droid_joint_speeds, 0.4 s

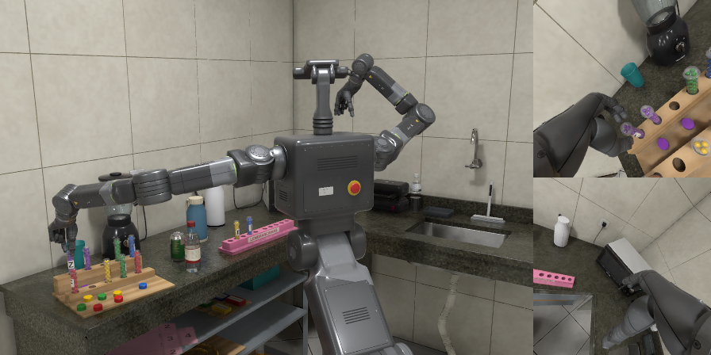R joints 125 64 -72 102 -88 106 -142, 390 -328 540, 0 0 -100, 100 0 0, 96, tips 15 -12 123, 21 106 124, 4 106 125, -13 107 122, -28 104 102. L joints 122 100 -130 56 114 -48 -40, 296 774 145, 0 0 -100, -98 -22 0, 34, tips 15 -22 125, 23 -71 125, 7 -71 125, -10 -40 66, -21 -39 59. Torso joints 332. Base. Camera -1372 790 681, 90 -39 -19, -40 -92 -1

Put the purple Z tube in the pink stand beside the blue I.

[0.00, 0.00, 0.00, 0.00, 0.00, 0.00, 0.00, 0.00, 0.000, 0.000, 0.000, 0.000, 0.000, 0.000, 0.000, 0.000, 0.000, 0.000, 0.000, 0.000, 0.000, 0.000, 0.000, -0.19, -0.09, -0.16, -0.07, 0.40, 0.19, -0.19, 0.64, 0.000, 0.000, 0.000, 0.000, 0.000, 0.000, 0.000, 0.000, 0.000, 0.000, 0.000, 0.000, 0.000, 0.000, 0.000, 0.000, 0.000, 0.000, 0.000]
